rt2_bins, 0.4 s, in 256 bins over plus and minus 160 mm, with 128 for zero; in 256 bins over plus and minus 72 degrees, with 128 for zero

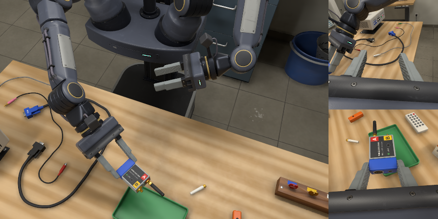R 695 195 899, 32 74 -59, 91 -42 -3, 49. L 465 213 993, 37 -89 -26, -92 -31 -24, 60. Camera 960 388 1605, -54 -17 -82, -32 95 1

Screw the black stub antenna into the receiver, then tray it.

0 160 157 107 122 128 106 164 128 128 128 128 128 128 115
